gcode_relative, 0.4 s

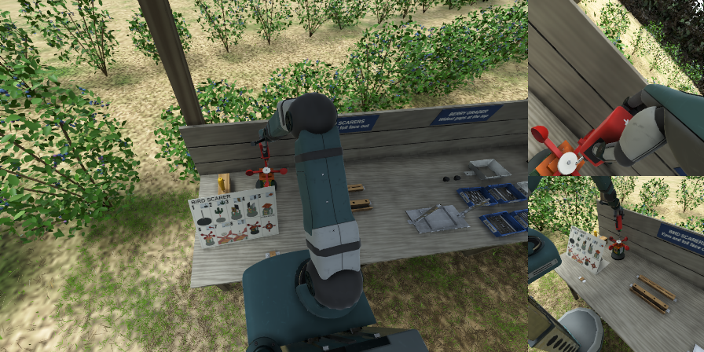R 704 38 367, 5 0 -100, 100 4 5, 37, tips 21 19 124, 20 72 125, 3 70 125. Base. Camera 14 160 1051, 59 -11 -80, -17 -98 0

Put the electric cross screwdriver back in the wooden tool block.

G91 G1 X-0.1 Y0.3 Z0.5 A0.0 B0.0 C0.0 S21.9
M100 (thumb) -1.9 -0.2 -0.2
